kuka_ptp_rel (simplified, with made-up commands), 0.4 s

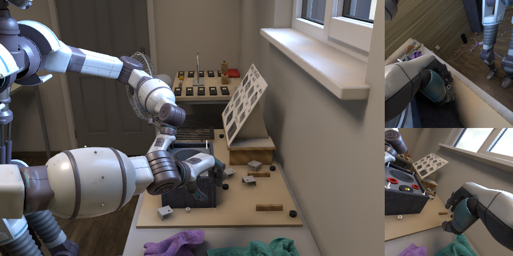R joints 71 71 -76 106 113 -18 -41, 680 -261 1036, 31 34 -89, 59 66 46, 40, tips 21 27 153, 33 88 155, 9 88 155. L joints 73 50 -88 110 99 -57 -62, 485 90 882, 0 0 -100, 36 93 0, 30, tips 22 -33 154, 34 -83 155, 9 -83 155. Torso joints 551. Base. Camera 657 -1186 1588, -2 93 -37, 100 1 -3

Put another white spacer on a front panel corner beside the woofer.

R: PTP_REL {A1 0.05, A2 0.01, A3 0.01, A4 0.02, A5 -0.04, A6 -0.01, A7 0.05}
R: GRIP(40.0)
L: PTP_REL {A1 0.13, A2 0.02, A3 0.08, A4 0.13, A5 0.02, A6 -0.09, A7 0.15}
L: GRIP(23.4)
L: SET_thumb({thumb_x -0.7, thumb_y -5.6, thumb_z -0.1})
L: SET_index({index_x 0.0, index_y 3.6, index_z 0.0})
L: SET_middle({middle_x 0.0, middle_y 3.6, middle_z 0.0})
